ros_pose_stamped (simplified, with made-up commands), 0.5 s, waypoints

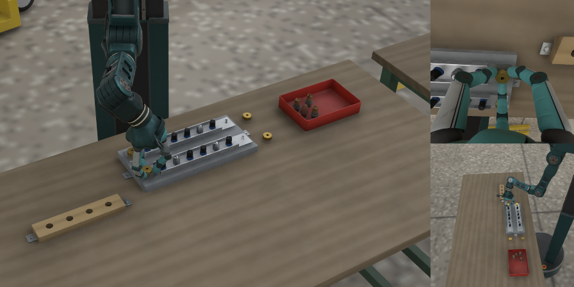R 409 47 43, 0 0 -100, -1 -100 0, 22, tips 0 -19 153, 17 10 153, -17 10 153. Base. Camera 1784 60 1229, -77 9 -63, 8 100 4
pose: {position: {x: 0.4090, y: 0.0469, z: 0.0430}, orientation: {x: -1.000, y: 0.003, z: 0.000, w: 0.002}}
gripper: {position: 0.0222}
thumb: {thumb_x: 0.0000, thumb_y: -0.0193, thumb_z: 0.1527}
index: {index_x: 0.0168, index_y: 0.0097, index_z: 0.1531}
middle: {middle_x: -0.0170, middle_y: 0.0098, middle_z: 0.1528}
base: {forward: 0.0000, left: 0.0000, turn_left: 0.000}

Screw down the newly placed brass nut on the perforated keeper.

pose: {position: {x: 0.4088, y: 0.0467, z: 0.0423}, orientation: {x: -0.867, y: 0.498, z: 0.001, w: -0.001}}
gripper: {position: 0.0042}
thumb: {thumb_x: 0.0000, thumb_y: -0.0060, thumb_z: 0.1460}
index: {index_x: 0.0007, index_y: 0.0001, index_z: 0.1431}
middle: {middle_x: 0.0018, middle_y: -0.0012, middle_z: 0.1424}
base: {forward: 0.0004, left: 0.0000, turn_left: 0.000}
